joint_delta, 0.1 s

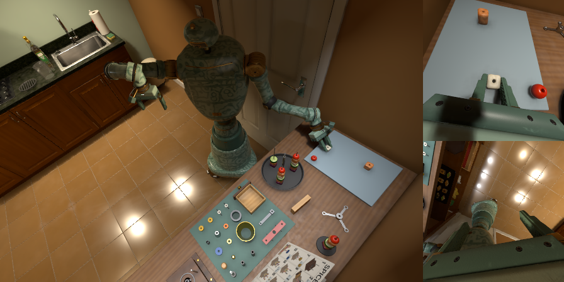R joints 135 53 -96 112 -106 133 -167, 365 -240 1280, 0 0 -100, 0 -100 0, 110. L joints -2 11 54 107 42 -79 14, 316 638 892, 53 47 -71, 66 -75 0, 27. Torso joints 384. Base. Camera 1042 301 1980, -55 -24 -80, -16 97 -19

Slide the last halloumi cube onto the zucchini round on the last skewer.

L500500499499499501500497 B500500500
